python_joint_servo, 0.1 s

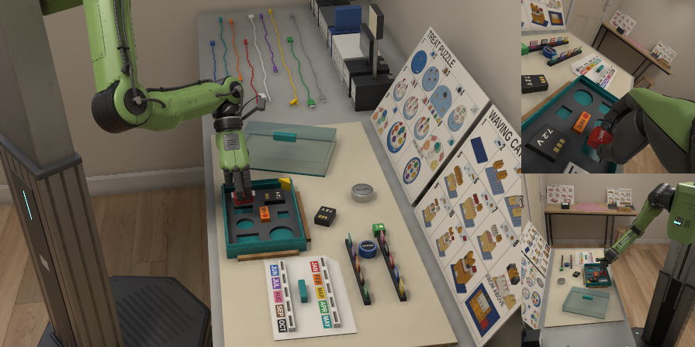R joints -29 32 110 -105 134, 182 -419 896, 0 -5 -100, -56 -83 4, 23, tips 15 27 124, 24 65 126, 6 65 125, -10 43 56. Torso joints 893. Base. Camera -569 -1453 1789, 51 66 -55, 77 -64 -5
arm.servo_j([-0.504, 0.566, 1.916, -1.836, 2.345])
arm.gripper.move(0.023)
arm.move_thumb(0.015, 0.027, 0.124)
arm.move_index(0.024, 0.065, 0.126)
arm.move_middle(0.006, 0.065, 0.125)
arm.move_ring(-0.010, 0.043, 0.056)
torso.move(0.893)
base.move(0.000, 0.000, 0.000)

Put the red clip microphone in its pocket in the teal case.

arm.servo_j([-0.477, 0.549, 1.876, -1.845, 2.316])
arm.gripper.move(0.008)
arm.move_thumb(0.017, 0.042, 0.120)
arm.move_index(0.023, 0.056, 0.124)
arm.move_middle(0.006, 0.059, 0.123)
